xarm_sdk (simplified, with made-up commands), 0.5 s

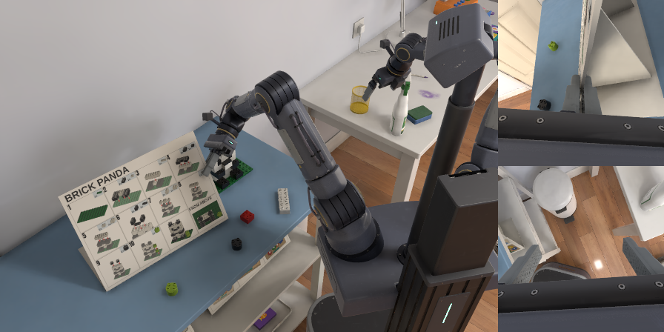R 509 -82 219, 37 13 -92, 33 -95 -1, 110. L 319 535 151, -63 60 -49, 77 40 -50, 3. Base. Camera -792 570 1193, 72 -11 -68, -18 -98 -3
right.set_servo_cartesian([508.8, -82.2, 219.1, -179.6, -22.8, 18.9])
right.set_gripper_position(846)
left.set_servo_cartesian([318.7, 534.8, 151.3, -134.5, -45.4, 81.4])
left.set_gripper_position(21)
base.move(0.0, 0.0, 0.0)

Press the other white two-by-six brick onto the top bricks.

right.set_servo_cartesian([509.0, -82.0, 218.9, -179.6, -22.9, 18.9])
left.set_servo_cartesian([305.9, 553.0, 152.0, -134.8, -45.3, 81.6])
left.set_gripper_position(2)
base.move(0.1, 0.0, 0.0)
